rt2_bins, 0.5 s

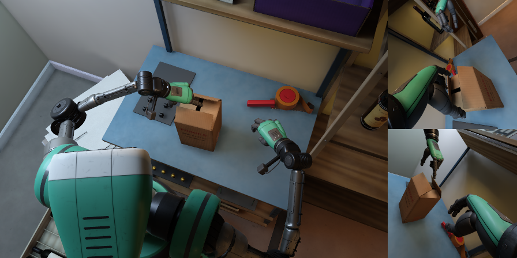R 398 -277 369, 25 27 -93, 64 67 37, 22, tips 15 28 125, 23 66 126, 7 66 126, -10 40 66, -22 39 59. L 428 14 358, 18 2 -98, -32 95 -4, 70, tips 15 10 123, 15 -105 124, 7 -44 74, -10 -40 66, -21 -39 59. Base. Camera -61 -300 1448, 34 21 -92, 36 -93 -8

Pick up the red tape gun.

0 128 128 128 128 128 128 196 128 128 128 128 128 128 128 128 128 128 128 128 128 128 128 160 154 139 124 139 185 63 128 129 128 128 128 128 128 128 128 128 128 128 128 128 128 128 128 128
